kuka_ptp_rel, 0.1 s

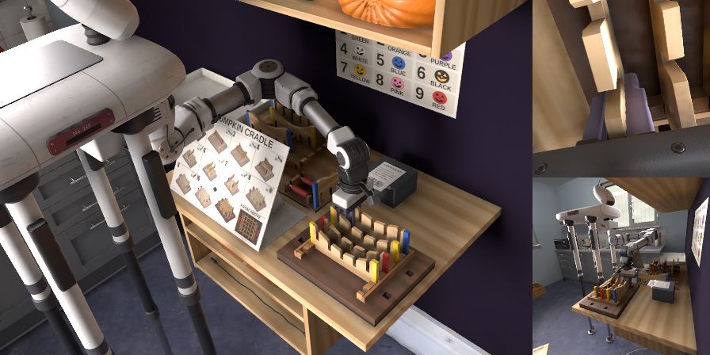R joints 5 96 99 105 87 79 -16, 510 -412 48, 0 -1 -100, -100 6 0, 9. Torso joints 675. Base. Camera -325 -1027 1034, 52 59 -62, 68 -72 -11

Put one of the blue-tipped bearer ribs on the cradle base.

GRIP(19.8)
